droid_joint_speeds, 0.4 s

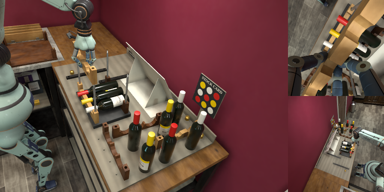R joints 33 7 100 1 69 -35, 362 -237 314, -3 -1 -100, 100 2 -3, 11, tips 0 -25 146, 2 7 143, -5 7 142. Torso joints 311. Base. Camera 112 -1079 868, 45 61 -65, 85 -51 11

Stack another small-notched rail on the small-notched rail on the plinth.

[-0.01, 0.03, 0.08, 0.00, -0.12, 0.00, 0.82, 0.000, 0.000, 0.000, 0.000, 0.000, 0.000, 0.000, 0.000, 0.000, 0.000, 0.000, 0.000, 0.000]
